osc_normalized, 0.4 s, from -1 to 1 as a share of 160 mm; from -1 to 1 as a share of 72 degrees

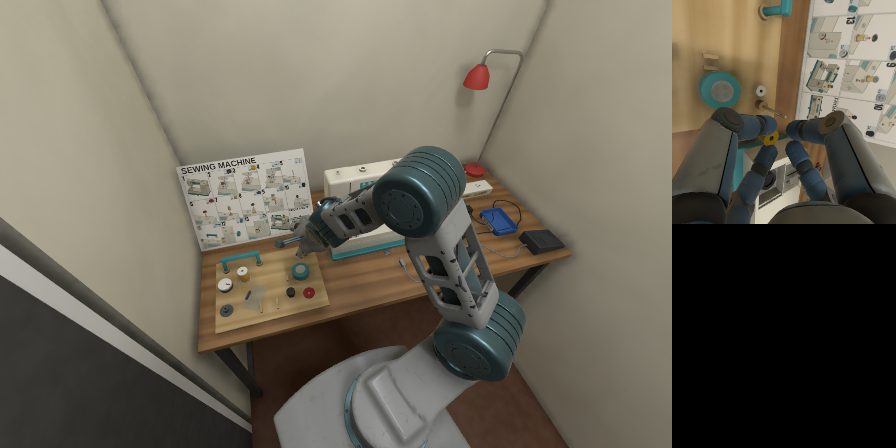R 558 -40 865, 61 -1 -79, 53 -74 42, 21, tips 0 -24 157, 17 0 156, 0 16 155, -24 0 157. Base. Head -26 47. Camera 11 128 1539, 61 -30 -74, -44 -90 0

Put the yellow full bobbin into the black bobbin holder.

[-0.049, -0.657, 0.024, -0.019, -0.032, -0.081, 0.77, 0.000, 0.000, 0.000, 0.000, 0.000, 0.000, 0.000, 0.000, 0.000, 0.000, 0.000, 0.000, 0.000, 0.000, 0.000, 0.000, 0.000]
